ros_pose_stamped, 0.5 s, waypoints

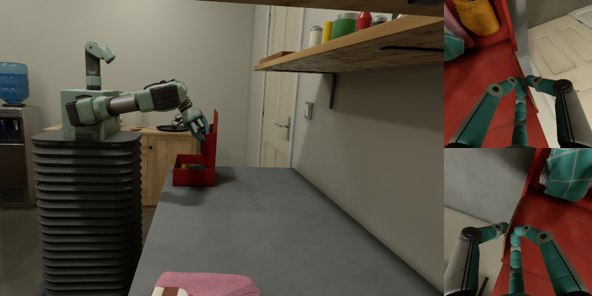R 526 -113 215, 55 -15 -82, 24 97 -1, 9, tips 0 -25 145, 6 -2 145, -5 -2 146. L 527 130 215, 56 14 -82, -24 97 0, 8, tips 0 22 144, 4 5 145, -7 3 146. Base. Camera 470 -1425 443, 10 98 -20, 99 -9 4
right_pose: {position: {x: 0.5263, y: -0.1127, z: 0.2149}, orientation: {x: 0.115, y: 0.947, z: -0.041, w: 0.297}}
right_gripper: {position: 0.0088}
right_thumb: {thumb_x: 0.0000, thumb_y: -0.0254, thumb_z: 0.1447}
right_index: {index_x: 0.0058, index_y: -0.0020, index_z: 0.1454}
right_middle: {middle_x: -0.0052, middle_y: -0.0023, middle_z: 0.1456}
left_pose: {position: {x: 0.5272, y: 0.1301, z: 0.2146}, orientation: {x: -0.116, y: 0.947, z: 0.038, w: 0.298}}
left_gripper: {position: 0.0081}
left_thumb: {thumb_x: 0.0000, thumb_y: 0.0222, thumb_z: 0.1444}
left_index: {index_x: 0.0038, index_y: 0.0054, index_z: 0.1454}
left_middle: {middle_x: -0.0068, middle_y: 0.0029, middle_z: 0.1456}
base: {forward: 0.0000, left: 0.0000, turn_left: 0.000}

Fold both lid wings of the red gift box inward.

right_pose: {position: {x: 0.5263, y: -0.1124, z: 0.2150}, orientation: {x: 0.115, y: 0.947, z: -0.041, w: 0.297}}
right_gripper: {position: 0.0161}
right_thumb: {thumb_x: 0.0000, thumb_y: -0.0173, thumb_z: 0.1411}
right_index: {index_x: -0.0124, index_y: -0.0072, index_z: 0.1340}
right_middle: {middle_x: 0.0127, middle_y: -0.0085, middle_z: 0.1341}
left_pose: {position: {x: 0.5270, y: 0.1300, z: 0.2153}, orientation: {x: -0.116, y: 0.947, z: 0.038, w: 0.298}}
left_gripper: {position: 0.0178}
left_thumb: {thumb_x: 0.0000, thumb_y: 0.0134, thumb_z: 0.1398}
left_index: {index_x: -0.0187, index_y: 0.0114, index_z: 0.1300}
left_middle: {middle_x: 0.0161, middle_y: 0.0101, middle_z: 0.1311}
base: {forward: 0.0000, left: 0.0002, turn_left: 0.000}
